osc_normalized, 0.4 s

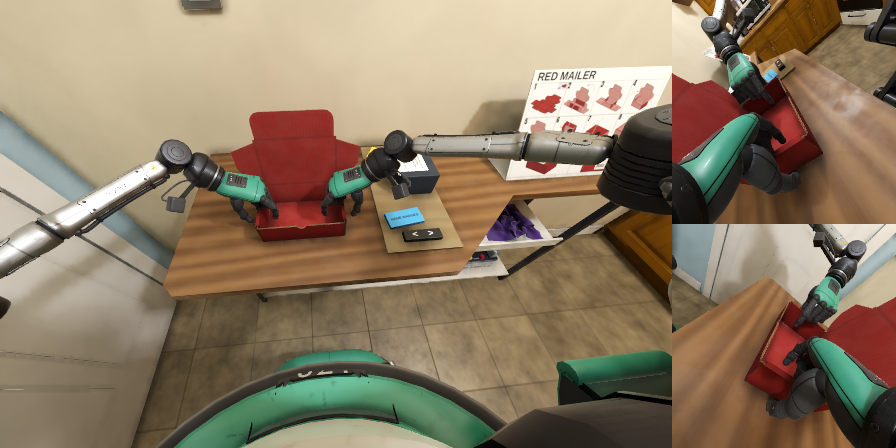R 480 -57 866, 1 11 -99, 2 99 11, 40, tips 15 9 125, 15 84 126, 6 44 70, -10 40 66, -21 39 60. L 481 143 867, 1 -10 -99, 0 99 -10, 33, tips 15 -13 125, 15 -78 125, 6 -44 70, -10 -40 66, -21 -39 60. Base. Head -6 49. Camera 110 -8 1327, 58 -6 -81, -10 -100 1

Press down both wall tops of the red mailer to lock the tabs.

[0.000, -0.004, -0.042, 0.000, 0.000, 0.000, 0.69, 0.001, 0.069, -0.010, 0.007, -0.063, -0.009, 0.001, 0.003, -0.025, -0.001, 0.000, -0.011, -0.002, 0.001, -0.007, 0.002, 0.004, -0.042, -0.004, 0.000, 0.001, 0.58, -0.001, -0.039, -0.009, 0.003, 0.064, -0.009, 0.000, 0.000, 0.000, 0.000, 0.001, -0.006, -0.001, 0.000, -0.006, 0.000, 0.000, 0.000, 0.000, 0.000]
